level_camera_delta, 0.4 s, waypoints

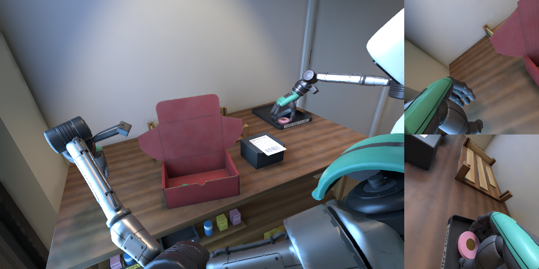R 346 485 971, -1 100 0, -100 -1 5, 50, tips 15 13 124, 21 79 125, 4 79 125, -12 74 122, -28 76 109. L -308 374 480, 0 100 1, 42 1 -91, 40, tips 15 -20 124, 21 -74 125, 4 -74 125, -12 -75 122, -27 -77 109. Base. Camera 507, -5 48 88, 100 10 0

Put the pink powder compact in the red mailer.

R501442499500500500485t501514498i500490499m500494499r500496500l500497500 L500500500500500500499t501500500i500500500m500500500r500500500l500499500 B500500500
